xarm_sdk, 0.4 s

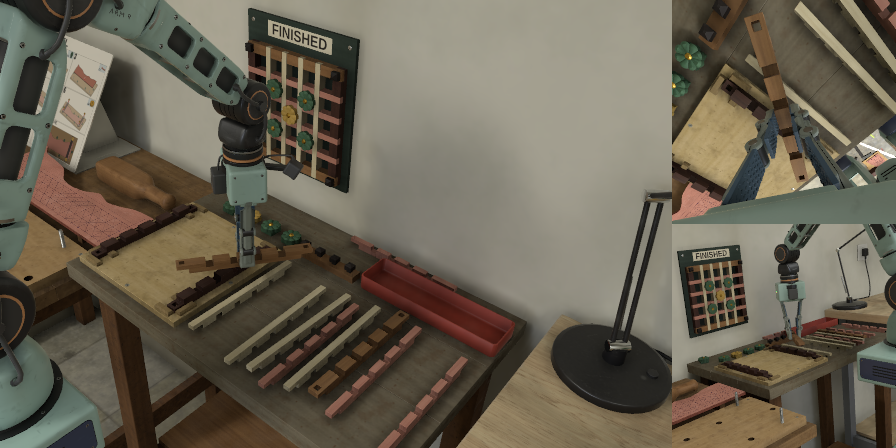R 472 17 77, 0 0 -100, -57 -82 0, 19. Base. Camera -151 -636 725, 67 50 -55, 62 -78 5
arm.set_servo_cartesian([472.1, 17.0, 77.0, 179.7, 0.2, -34.4])
arm.set_gripper_position(117)
base.move(0.0, 0.0, 0.0)

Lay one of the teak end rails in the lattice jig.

arm.set_servo_cartesian([497.9, 59.4, 76.3, 180.1, 0.1, -50.6])
arm.set_gripper_position(71)
base.move(0.2, 0.2, 0.0)
